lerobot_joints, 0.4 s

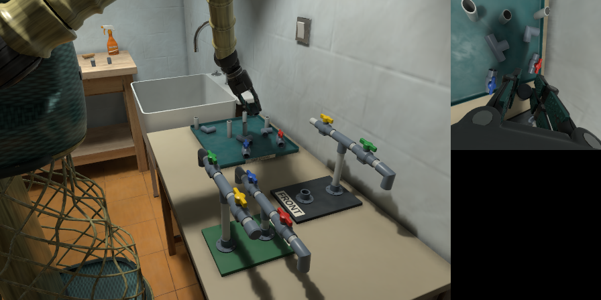R joints 121 -2 34 100 84 41 31, 792 57 187, 45 -12 -88, 83 -32 46, 27. Torso joints 754. Base. Camera 278 -1031 653, 30 82 -48, 94 -35 -2
{"j1.pos": 120.6, "j2.pos": -1.7, "j3.pos": 34.3, "j4.pos": 99.8, "j5.pos": 84.4, "j6.pos": 41.0, "j7.pos": 30.7, "grip.pos": 24, "t1.pos": 753.5, "forward.pos": 0.0, "left.pos": 0.0, "turn_left.pos": 0.0}

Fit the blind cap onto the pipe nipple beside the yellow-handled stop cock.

{"j1.pos": 118.5, "j2.pos": -5.3, "j3.pos": 29.7, "j4.pos": 92.3, "j5.pos": 86.8, "j6.pos": 53.8, "j7.pos": 22.9, "grip.pos": 0, "t1.pos": 752.8, "forward.pos": 0.0, "left.pos": 0.0, "turn_left.pos": 0.0}
